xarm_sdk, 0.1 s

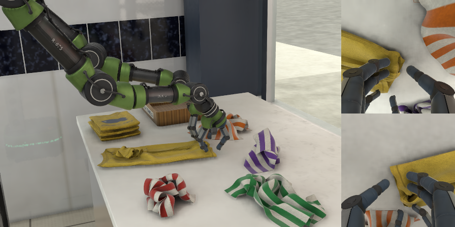R 699 -111 36, 2 23 -97, -96 27 4, 30, tips 0 -24 145, 12 23 146, -12 23 146. L 710 2 35, 1 -24 -97, 99 15 -2, 30, tips 0 24 145, 12 -23 147, -12 -23 147. Base. Camera 135 -1486 644, 27 91 -30, 95 -30 -5
right.set_servo_cartesian([698.9, -110.7, 36.3, 177.7, 12.9, -106.0])
right.set_gripper_position(205)
right.move_thumb(0.0, -24.3, 145.1)
right.move_index(11.5, 23.1, 146.2)
right.move_middle(-11.5, 23.4, 146.4)
left.set_servo_cartesian([710.5, 2.2, 35.2, -178.5, 13.8, 98.7])
left.set_gripper_position(201)
left.move_thumb(0.0, 23.9, 145.5)
left.move_index(11.5, -22.9, 146.6)
left.move_middle(-11.5, -23.0, 146.7)
base.move(0.0, 0.0, 0.0)

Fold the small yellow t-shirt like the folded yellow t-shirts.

right.set_servo_cartesian([698.8, -111.1, 32.2, 177.7, 12.9, -106.0])
right.move_thumb(0.0, -24.4, 145.0)
right.move_index(11.5, 23.2, 146.2)
right.move_middle(-11.5, 23.5, 146.3)
left.set_servo_cartesian([710.7, 1.4, 31.9, -178.5, 13.9, 98.7])
left.move_thumb(0.0, 23.9, 145.1)
left.move_index(11.5, -23.3, 146.2)
left.move_middle(-11.5, -22.9, 146.9)
